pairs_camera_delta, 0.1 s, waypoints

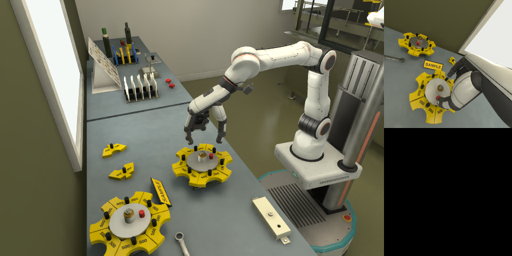R 45 39 902, 2 91 42, -100 4 -3, 52, tips 22 16 176, 22 117 178, 9 62 105, -14 57 94, -30 56 84. Camera 700, -3 -84 -55

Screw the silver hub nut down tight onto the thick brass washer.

position x=+36 y=-47 z=-5 rotation rx=-9.6 ry=+0.5 rz=-0.3 grip=-1 thumb thumb_x=+0 thumb_y=+0 thumb_z=+0 index index_x=+0 index_y=+0 index_z=+0 middle middle_x=+0 middle_y=+0 middle_z=-1 ring ring_x=+0 ring_y=+0 ring_z=+0 little little_x=+0 little_y=+0 little_z=+0
